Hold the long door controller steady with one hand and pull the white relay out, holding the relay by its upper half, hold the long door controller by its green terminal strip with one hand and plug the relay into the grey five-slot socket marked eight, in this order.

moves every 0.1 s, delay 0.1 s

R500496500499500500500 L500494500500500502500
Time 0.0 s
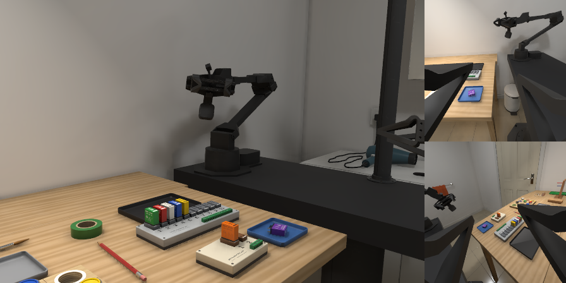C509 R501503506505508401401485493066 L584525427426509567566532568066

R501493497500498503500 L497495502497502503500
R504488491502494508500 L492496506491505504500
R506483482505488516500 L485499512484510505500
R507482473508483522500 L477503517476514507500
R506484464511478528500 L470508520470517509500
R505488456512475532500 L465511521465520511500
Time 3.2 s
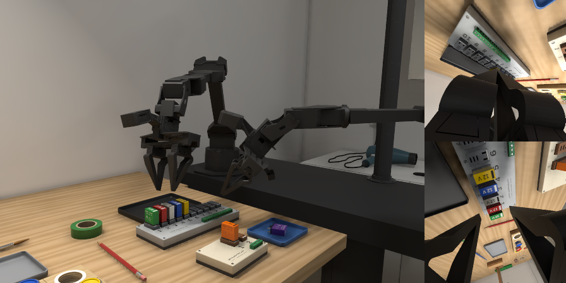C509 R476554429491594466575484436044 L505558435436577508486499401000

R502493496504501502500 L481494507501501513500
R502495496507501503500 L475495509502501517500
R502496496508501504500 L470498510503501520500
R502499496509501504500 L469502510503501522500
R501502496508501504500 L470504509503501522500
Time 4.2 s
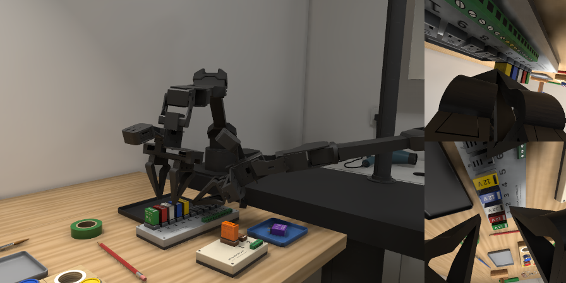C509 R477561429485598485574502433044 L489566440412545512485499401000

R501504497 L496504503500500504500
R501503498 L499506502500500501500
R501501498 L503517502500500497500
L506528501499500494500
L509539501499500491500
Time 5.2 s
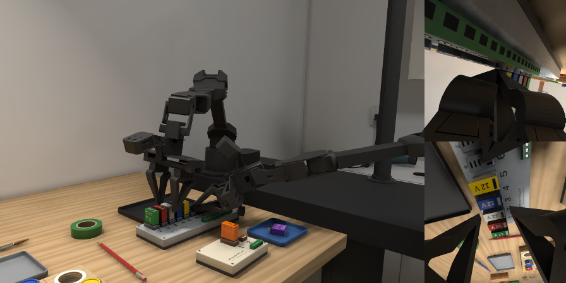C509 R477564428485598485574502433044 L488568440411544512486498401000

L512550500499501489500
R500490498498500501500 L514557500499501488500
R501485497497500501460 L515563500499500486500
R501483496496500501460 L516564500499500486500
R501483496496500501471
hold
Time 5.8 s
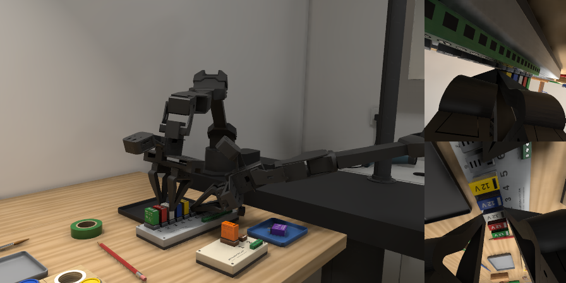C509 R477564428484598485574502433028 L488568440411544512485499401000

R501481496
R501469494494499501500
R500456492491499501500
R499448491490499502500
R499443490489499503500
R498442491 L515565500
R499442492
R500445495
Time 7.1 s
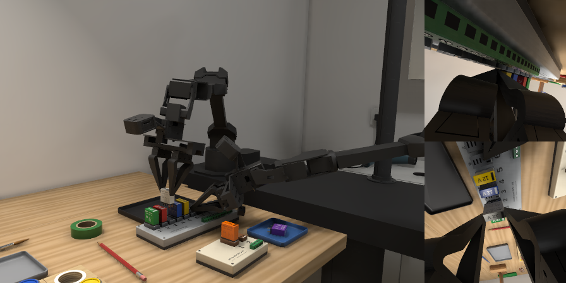C509 R477554428484597483574500433028 L488568440411544512485499401000

R501454499
hold
hold
hold
R501463497 L508533501499500493500
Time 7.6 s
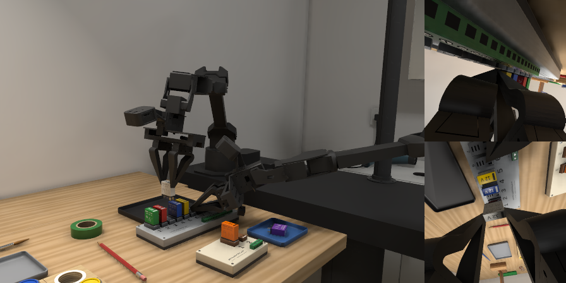C509 R477551429484597483574500433028 L488568440411544512485499401000

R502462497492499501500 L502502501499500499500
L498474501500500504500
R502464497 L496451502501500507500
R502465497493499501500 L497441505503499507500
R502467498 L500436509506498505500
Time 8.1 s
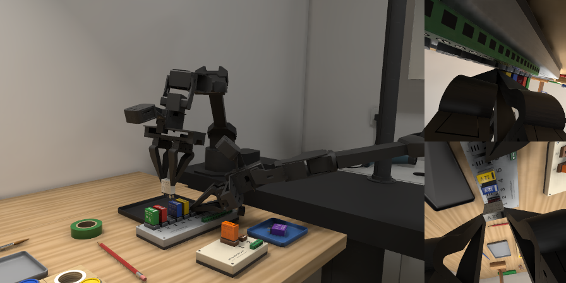C509 R478550429484597482575500433028 L488568440411544512486499401000

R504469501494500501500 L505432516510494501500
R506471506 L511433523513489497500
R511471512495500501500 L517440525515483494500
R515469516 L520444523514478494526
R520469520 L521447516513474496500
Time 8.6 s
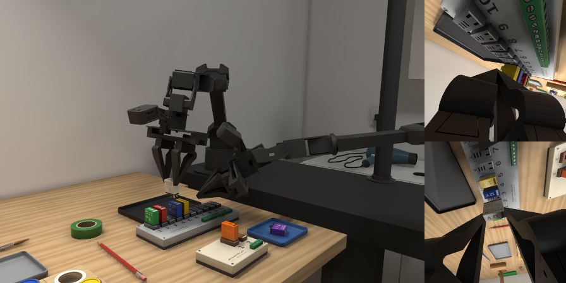C509 R480551432485597483574500433028 L493561446416554505504516401018

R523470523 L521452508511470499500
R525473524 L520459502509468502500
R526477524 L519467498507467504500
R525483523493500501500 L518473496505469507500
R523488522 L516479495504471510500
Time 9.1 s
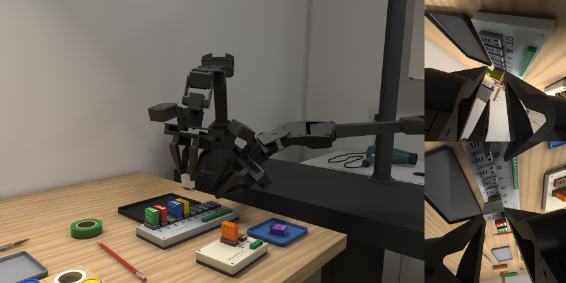C509 R489551441484597483574500433028 L502561447424560477546526415026

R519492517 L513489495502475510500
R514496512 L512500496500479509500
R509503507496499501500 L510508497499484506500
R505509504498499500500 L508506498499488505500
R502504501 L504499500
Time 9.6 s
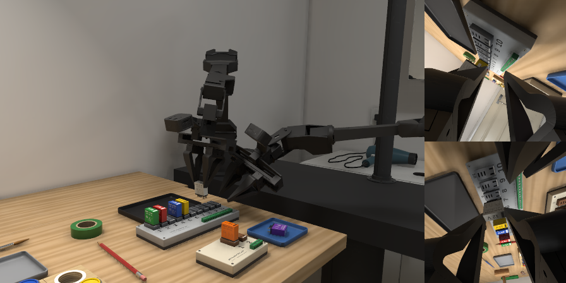C509 R494558446484597482574500433028 L507564444428554457566532432026

L501492501499496504500
hold
hold
hold
R501485498495500502500 L498490501
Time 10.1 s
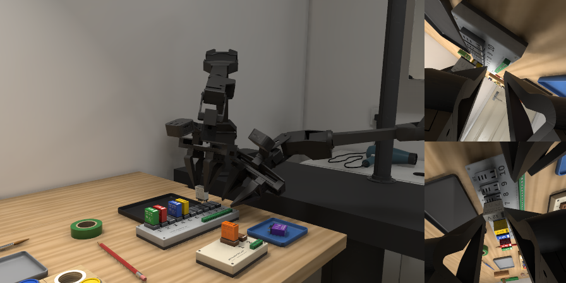C509 R494559446484597482575500434028 L508565444429553454568532434026

R501478497492500503500 L499492501499500502500
R502475497490499504500 L500494500497500502500
R502473496489499505500 L501496500496499501500
R502474496489499504500 L502498500496499501500
L502499500496499500500
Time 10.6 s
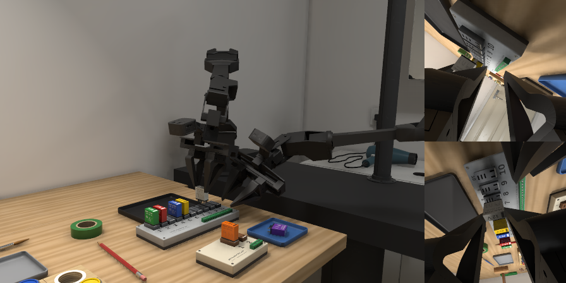C509 R495559446480595477575500434028 L508566444429552451568530433026

R501478497
L500494501
R500477497494500501500 L499492501498500502500
hold
L499491502499500502500
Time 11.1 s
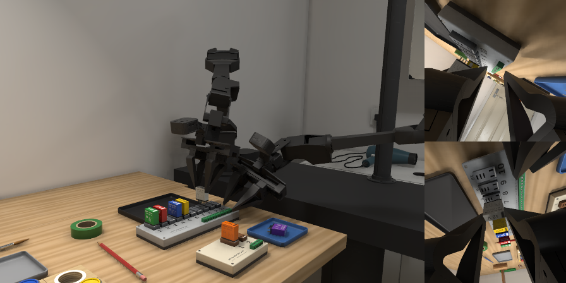C509 R495559446479595476575500434028 L509567443430551450569528433026

hold
hold
R501482499496500501500 L499490503501500502489
R501487500498500501500 L500491503502500501500
R501492500499500501500 L500494504
R500497501500500500500 L500498504
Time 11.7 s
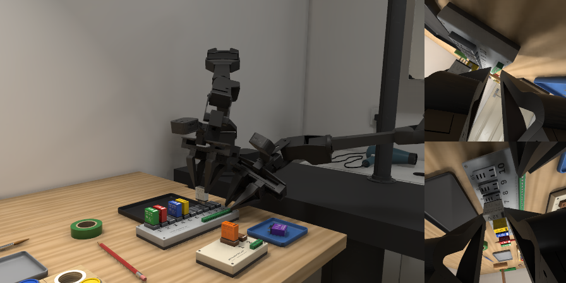C509 R495559446479595476575500434028 L509567443430551450569528433015

R500498500500500500500 L500500503501501500500
R500499500 L500503503
hold
hold
hold
hold
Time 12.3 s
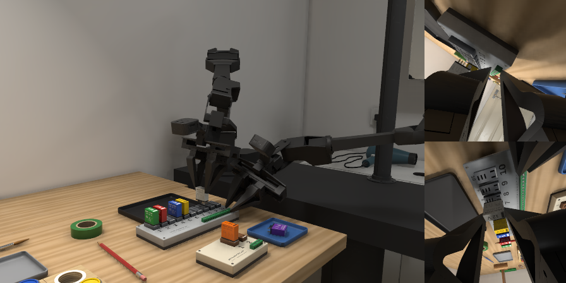C509 R495560446479595477575501434028 L509568444430552450569529433015

hold
L500500502500500500485
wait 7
R500498499499499501500
R499498498500498501500
R499500498
R500502498
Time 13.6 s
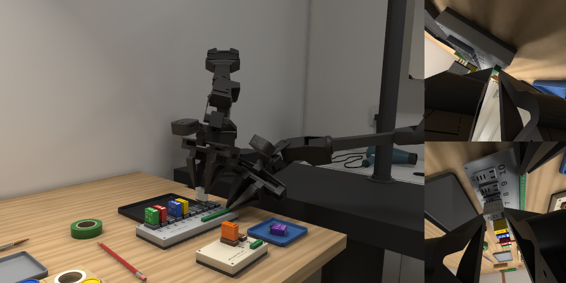C509 R495560447478595477576502435028 L509568444430552450569529433010

R500501498
R500501498
R500502499500500500500
R500503500
R500503500
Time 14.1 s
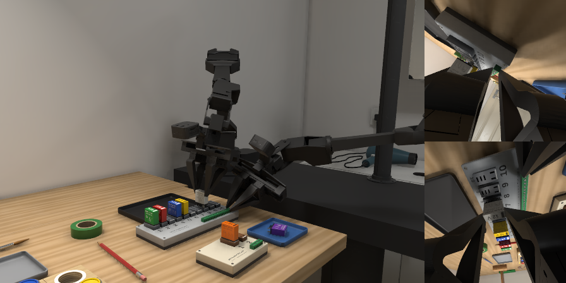C509 R494561447478595478576502435028 L509568444430552450569529433010

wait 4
R501502499
R502504500500500499500
R502511502502501498500
R503519505504501497500
R505525509506501497500
R506531512507502496500
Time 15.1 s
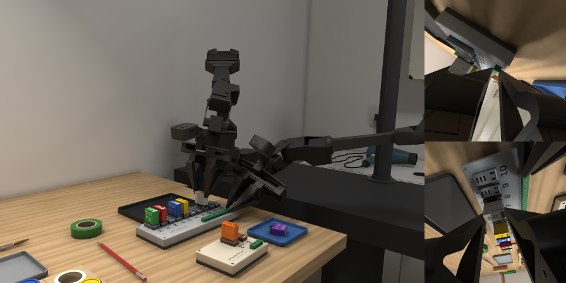C509 R494562447479595478575501434028 L509568444430552450569528433010

R507534513508502496500
R508535514509502496500
R508534514
hold
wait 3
R503523509507501497500 L499496502501500501500
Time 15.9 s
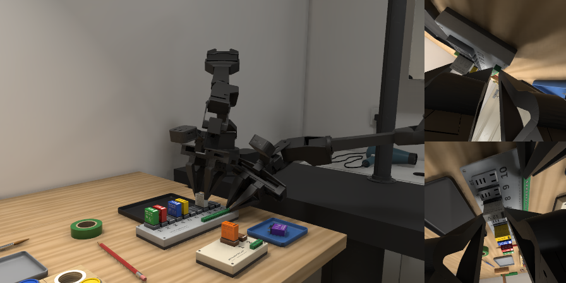C509 R494563447480595478575500433028 L509568444430551450569528433010

R500513504505501498500 L499493503
R499500499501500498500 L499492503
R499487494498499500516 L499492503501500501510
R499484493496499500500 L498489503502500502508
R499481492 L498485503502500503500
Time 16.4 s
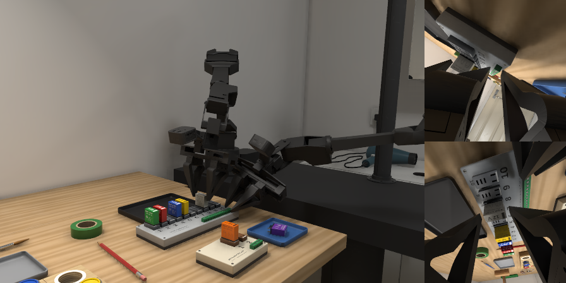C509 R494563447481596479575500434044 L509568444430552450569528433018

R499481493 L498480503
R499479494495500501500 L497473503502500505500
R499472495494501501500 L499460503503499506500
R499463495493501501500 L501447503503497507500
R499453497492500500500 L505438503503496508500
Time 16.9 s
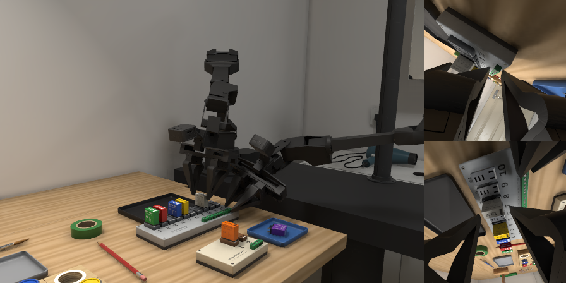C509 R494562446481596478575500434044 L510568444431552450569528434018

R500444499 L508429504502494508500
R500439505490499498500 L513424506502493508500
R501438512489498496500 L518424508501492507500
R501439519486497493500 L521424512501493507500
R502444524485496492500 L524426515501493506500
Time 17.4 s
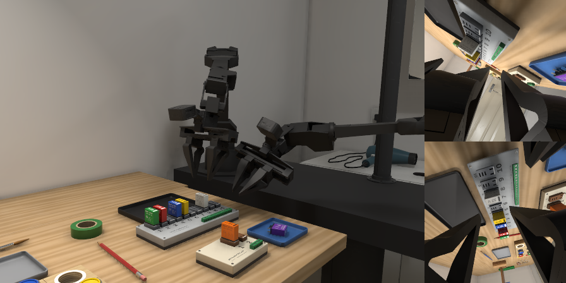C509 R495549449485595472576493436044 L515556445435550443575529440018

R502452523484496492500 L522432516501495506500
R502461519486497493500 L519441515501496506500
R501470513 L513449511502498506500
R500476508492500498500
hold
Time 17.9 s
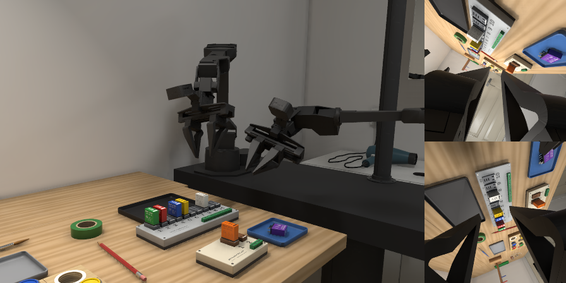C509 R496541456494592462577480440044 L522547450438549439578528443018

R500481501494500500500
hold
hold
hold
R499482501
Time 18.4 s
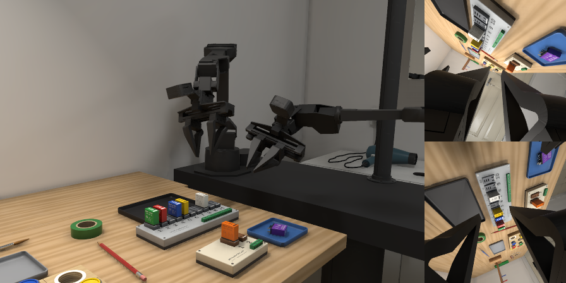C509 R496541456494592461577479440044 L522547450438549439578528443018

hold
hold
hold
hold
hold
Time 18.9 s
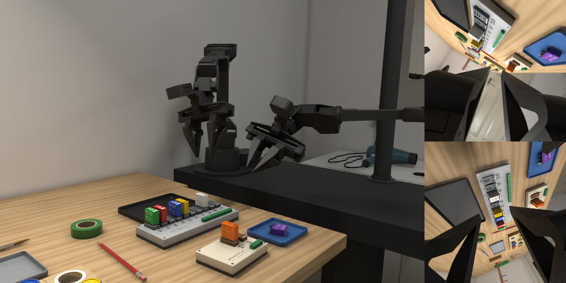C509 R496541456494592461577479440044 L522547450438549439578528443018

done
